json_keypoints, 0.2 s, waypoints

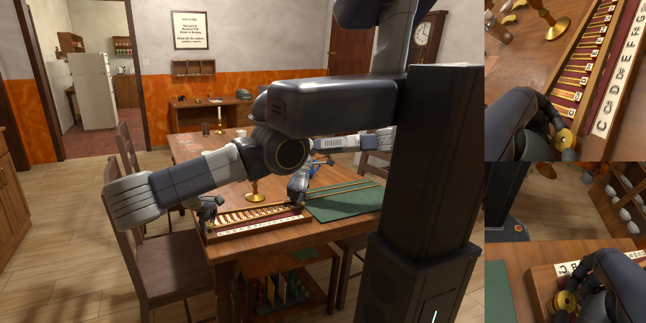R 419 -69 808, 0 0 -100, -70 71 0, 11, tips 17 28 106, 18 64 108, 6 44 69, -10 40 61, -21 40 55. L 399 310 808, -1 1 -100, -78 63 1, 11, tips 18 -28 106, 18 -64 108, 6 -44 69, -10 -40 61, -21 -39 55. Base. Camera -413 464 1375, 88 -30 -36, -33 -94 -1
{"right": {"points": [418.4, -68.3, 928.3, 429.3, -79.8, 808.4, 407.7, -57.9, 808.3], "thumb": [17.3, 28.1, 106.4], "index": [17.9, 63.9, 108.0], "middle": [6.5, 43.8, 69.1], "ring": [-9.7, 40.1, 61.4], "little": [-20.9, 39.9, 55.2]}, "left": {"points": [400.1, 309.6, 928.3, 387.5, 320.0, 808.4, 411.3, 300.8, 808.2], "thumb": [17.6, -28.1, 106.5], "index": [17.5, -63.7, 108.2], "middle": [6.4, -43.5, 69.0], "ring": [-9.5, -40.4, 61.1], "little": [-20.5, -39.3, 55.5]}, "base": [0.0, 0.0, 0.000]}

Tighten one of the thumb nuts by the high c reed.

{"right": {"points": [419.4, -69.2, 927.9, 423.5, -78.8, 807.9, 414.9, -60.8, 807.9], "thumb": [17.5, 31.5, 105.0], "index": [18.9, 56.9, 105.0], "middle": [6.5, 43.8, 66.1], "ring": [-9.7, 40.1, 58.4], "little": [-20.9, 39.9, 53.2]}, "left": {"points": [400.1, 309.3, 927.7, 395.0, 317.9, 807.7, 405.5, 300.8, 807.7], "thumb": [17.3, -33.2, 104.1], "index": [18.7, -55.3, 104.9], "middle": [6.4, -43.5, 66.0], "ring": [-9.5, -40.4, 58.1], "little": [-20.5, -39.3, 53.5]}}
